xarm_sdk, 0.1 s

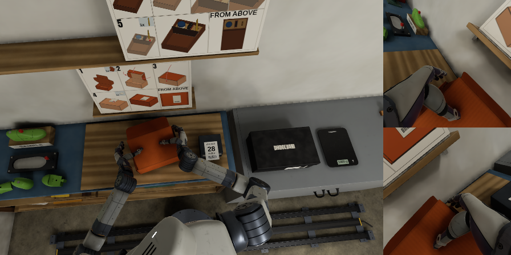R 556 -92 148, 63 62 -47, 58 -78 -25, 96, tips 15 -12 123, 21 106 124, 4 106 125, -13 106 122, -27 103 103. L 557 99 147, 61 -64 -47, -61 -76 24, 96, tips 15 9 123, 21 -106 124, 4 -106 125, -13 -106 121, -28 -103 103. Base. Camera 140 -68 1236, 35 -13 -93, -34 -94 0
right.set_servo_cartesian([555.8, -91.9, 147.8, -151.7, -57.8, 12.2])
right.set_gripper_position(850)
right.move_thumb(14.7, -12.4, 122.9)
right.move_index(21.3, 105.5, 123.9)
right.move_middle(3.9, 106.1, 125.1)
right.move_ring(-12.8, 106.3, 121.7)
right.move_little(-27.5, 103.1, 102.9)
left.set_servo_cartesian([557.4, 99.2, 147.4, 152.9, -58.1, -15.2])
left.set_gripper_position(850)
left.move_thumb(15.5, 9.4, 122.7)
left.move_index(21.1, -105.7, 124.2)
left.move_middle(3.6, -106.2, 125.2)
left.move_ring(-13.1, -106.4, 121.4)
left.move_little(-27.9, -103.3, 102.9)
base.move(0.0, 0.0, 0.0)

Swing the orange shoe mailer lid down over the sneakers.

right.set_servo_cartesian([555.7, -93.5, 148.4, -155.8, -57.5, 14.2])
right.move_thumb(14.7, -12.5, 123.3)
right.move_index(21.2, 104.8, 124.4)
right.move_middle(3.9, 106.3, 125.3)
right.move_ring(-12.8, 105.9, 121.5)
right.move_little(-28.1, 104.4, 102.2)
left.set_servo_cartesian([554.9, 109.7, 149.4, 153.0, -58.1, -15.3])
left.move_thumb(14.8, 8.1, 123.3)
left.move_index(21.5, -105.1, 124.0)
left.move_ring(-13.0, -106.4, 121.3)
left.move_little(-28.0, -104.0, 102.2)
base.move(0.0, -0.1, 0.0)
